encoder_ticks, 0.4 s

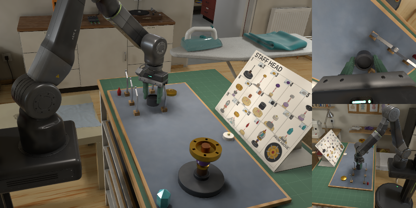R joints -25 36 97 0 47 165, 487 130 938, 0 0 -100, -65 76 0, 53. Torso joints 490. Base. Camera 146 -908 1539, 28 82 -50, 95 -30 4
1760,2460,3155,2047,2578,3921,53,490,0,0,2048

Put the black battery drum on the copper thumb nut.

1797,2356,3111,2047,2728,3883,43,490,0,0,2048
